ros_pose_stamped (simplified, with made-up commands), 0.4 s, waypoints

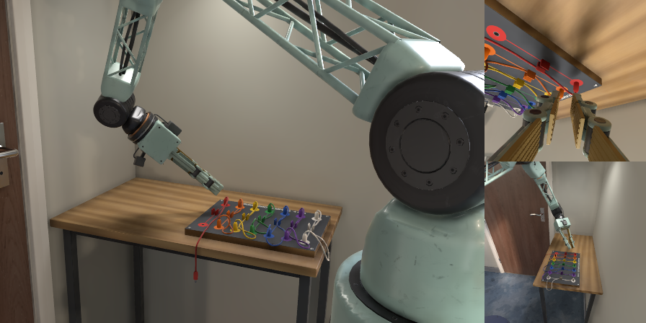R 571 -608 889, -59 -47 -66, 62 -79 0, 20. Base. Camera 85 531 1284, 32 -91 -25, -94 -34 3
pose: {position: {x: 0.5713, y: -0.6079, z: 0.8894}, orientation: {x: 0.861, y: 0.298, z: -0.389, w: 0.136}}
gripper: {position: 0.0198}
base: {forward: 0.0000, left: 0.0000, turn_left: 0.000}

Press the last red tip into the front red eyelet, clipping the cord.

pose: {position: {x: 0.5610, y: -0.5456, z: 0.9039}, orientation: {x: 0.859, y: 0.449, z: -0.230, w: 0.085}}
gripper: {position: 0.0597}
base: {forward: -0.0001, left: 0.0000, turn_left: -0.001}
